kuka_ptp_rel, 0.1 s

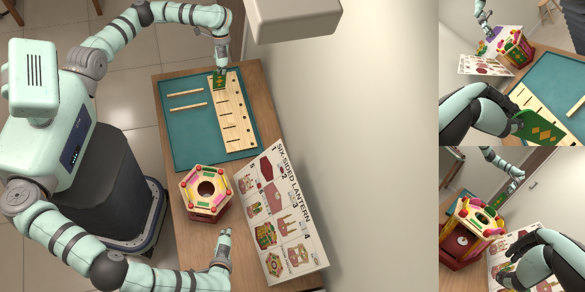R joints 102 45 -133 57 -135 -75 -89, 584 -161 200, -3 32 -95, 7 95 32, 25, tips 13 21 104, 18 58 105, 3 59 105. L joints 22 75 -1 91 136 -103 -23, 436 434 222, -2 6 -100, -42 90 6, 0, tips 13 -31 104, 20 -44 106, 6 -44 105. Torso joints 268. Base. Camera 602 -368 1439, -7 38 -92, 97 23 2

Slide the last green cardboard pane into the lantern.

R: GRIP(25.4)
L: PTP_REL {A1 2.79, A2 0.33, A3 -1.62, A4 2.54, A5 0.60, A6 0.44, A7 2.84}
